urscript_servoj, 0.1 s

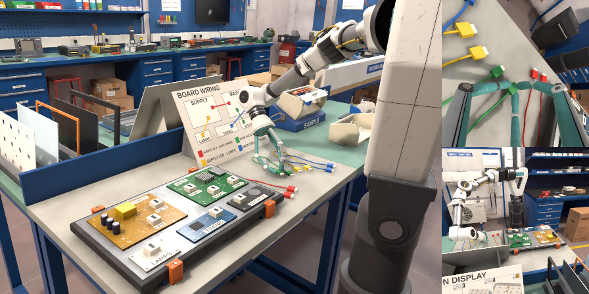R joints 72 66 -119 55 -53 92 75, 315 -475 881, -56 43 -71, 24 90 36, 14, tips 0 -15 198, 7 4 197, -14 8 199. Torso joints 483. Base. Camera 58 574 1377, 39 -85 -37, -91 -42 2
servoj([1.2631, 1.1494, -2.0780, 0.9669, -0.9245, 1.6075, 1.3101])
rq_move(235)
set_thumb([0.000, -0.015, 0.198])
set_index([0.007, 0.004, 0.197])
set_middle([-0.014, 0.008, 0.199])
set_torso([0.483])
set_base([0.000, 0.000, 0.0000])

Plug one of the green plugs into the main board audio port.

servoj([1.2627, 1.1488, -2.0781, 0.9658, -0.9243, 1.6079, 1.3099])
rq_move(255)
set_thumb([0.000, -0.011, 0.198])
set_index([0.007, 0.004, 0.198])
set_middle([-0.009, 0.003, 0.197])
